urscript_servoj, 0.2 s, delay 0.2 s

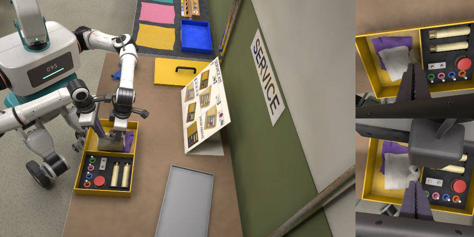R joints 106 22 -84 92 -81 89 -150, 482 -23 155, 16 15 -97, 67 -74 0, 2. L joints 113 5 -109 55 -54 91 89, 533 21 135, -10 -9 -99, 68 -74 0, 3. Torso joints 239. Base. Camera 1080 -416 1131, -34 54 -77, 75 65 13
servoj([1.8471, 0.3774, -1.4727, 1.6042, -1.4111, 1.5606, -2.6231]) # right
rq_move(251) # right
servoj([1.9745, 0.0855, -1.8988, 0.9569, -0.9452, 1.5843, 1.5516]) # left
rq_move(249) # left
set_torso([0.239])
set_base([0.000, 0.000, 0.0000])

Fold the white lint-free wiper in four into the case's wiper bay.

servoj([1.8159, 0.4034, -1.4893, 1.6091, -1.4391, 1.5375, -2.6505]) # right
rq_move(255) # right
servoj([1.9337, 0.0405, -1.9072, 0.8879, -0.9594, 1.5696, 1.5271]) # left
rq_move(253) # left
